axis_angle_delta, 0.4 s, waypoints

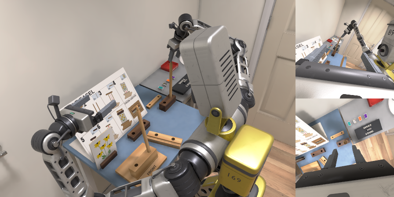R 443 -323 1124, 31 -5 -95, -16 -99 0, 46. L 373 228 1241, 13 -99 -7, -97 -14 18, 110. Base. Camera -135 559 1722, 51 -58 -64, -78 -63 -5

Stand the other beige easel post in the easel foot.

right position: 2.9 -0.9 -8.7; rotation: -0.87 -0.18 0.46 0.2; gripper: 4.7
left position: 0.0 0.0 0.0
